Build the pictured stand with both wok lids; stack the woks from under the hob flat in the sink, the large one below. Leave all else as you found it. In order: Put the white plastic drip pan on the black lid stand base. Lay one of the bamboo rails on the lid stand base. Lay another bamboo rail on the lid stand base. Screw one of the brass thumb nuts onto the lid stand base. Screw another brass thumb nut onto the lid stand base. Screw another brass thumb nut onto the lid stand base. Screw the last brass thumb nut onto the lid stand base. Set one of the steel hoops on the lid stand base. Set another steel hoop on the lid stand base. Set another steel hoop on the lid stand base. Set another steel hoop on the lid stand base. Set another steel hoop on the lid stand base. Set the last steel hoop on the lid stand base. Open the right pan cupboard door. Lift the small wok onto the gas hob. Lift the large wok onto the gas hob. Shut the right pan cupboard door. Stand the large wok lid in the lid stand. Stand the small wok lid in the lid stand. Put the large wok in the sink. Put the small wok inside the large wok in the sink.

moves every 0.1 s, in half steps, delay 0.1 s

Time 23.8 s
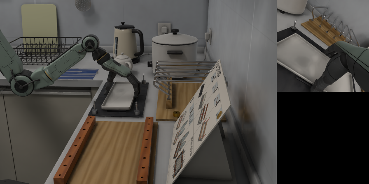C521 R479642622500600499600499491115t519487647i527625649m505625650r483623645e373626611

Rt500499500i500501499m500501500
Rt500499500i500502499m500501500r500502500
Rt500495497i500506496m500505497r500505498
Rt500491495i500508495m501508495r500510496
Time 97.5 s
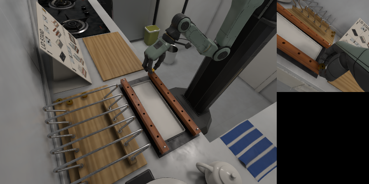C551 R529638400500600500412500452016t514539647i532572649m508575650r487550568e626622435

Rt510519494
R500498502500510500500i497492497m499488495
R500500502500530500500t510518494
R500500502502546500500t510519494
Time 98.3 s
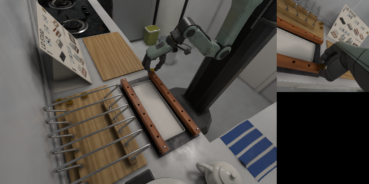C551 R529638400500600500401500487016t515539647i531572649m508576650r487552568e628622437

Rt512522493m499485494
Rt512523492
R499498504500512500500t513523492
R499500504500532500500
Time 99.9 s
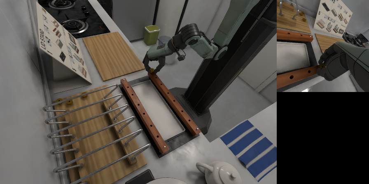C551 R528638399499600499405500530013t527541647i531571649m508576650r487552568e622622436

R503498507502554498500t500520493i498489497m499482492
R507498508500546498500t490513495m499485494
R509500506500524498500t489509497m500487495
Rt489505499i499495499m500489496
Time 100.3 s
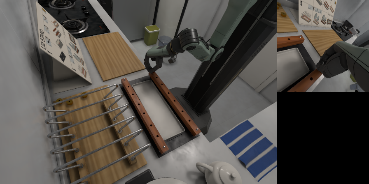C551 R527637400499600499420499560000t533553644i530566648m507571649r487552568e615623431

R507500504t489503500i500496499m500491497
Rt489500500i500497499
Rt489497501i500499500m500494498r499500499
Rt492496501i500501500m500496498r500499500
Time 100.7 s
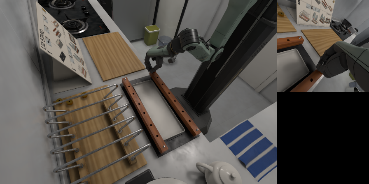C551 R528637400499600500420499561000t531551645i530566648m508570650r487552568e615623431

Rt490490503i501507501m500503499r500498504
Rt489481503i501513501m500511500r500497508
Rt490478503i501516501m500514500r500496509
Rt489476503m500512501r500498508
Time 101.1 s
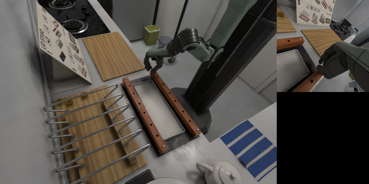C551 R527637400499600500421499561012t528545646i531576649m508576649r486549573e614623430

Rt490481501r500500505
Rt493489500i500502500m500502500
Rt499500500
Rt502505500
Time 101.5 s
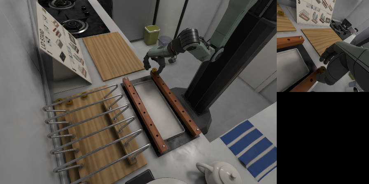C551 R528637400500600500420500560045t516521648i531584650m508585650r486548580e615623431

hold
R500494500
R500482500
R500472500t501501500
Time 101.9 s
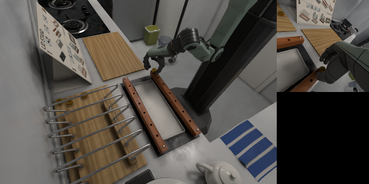C551 R528636400500600500420500560039t519527648i531584650m508585650r486548580e615623431

R500468500
R500474500
R500488500
hold
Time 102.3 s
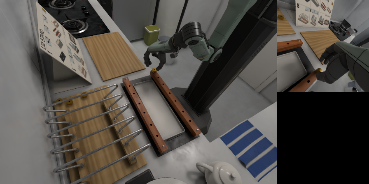C551 R528631400500600500420500560039t519527648i531584650m508585650r486548580e612622428

hold
R500500500500488500500t500499500
R500500500500476500500t500504500i500498500m500498500r500500499
R502500500500470500500t500500501i500499500m500499500r501500500
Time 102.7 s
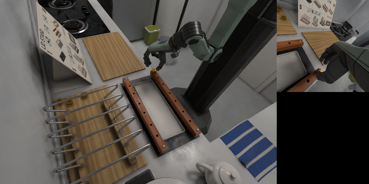C551 R528631400500600500417500555039t519527648i531584650m508585650r486548580e612622429

R504500501500466500500t500502500m500499500r501500500
R502502502500464500500t500499500r500500501
R502502502498462500500
R502500500498462500500
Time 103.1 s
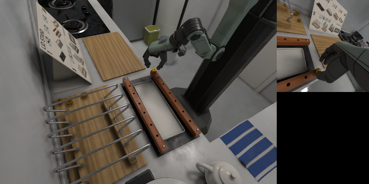C551 R529631400501600500405500531036t519529649i531583650m508584650r487548580e617623433

R502500500500464502500
R502502502500464502500
R502502502500464500500
R502500500500464500500
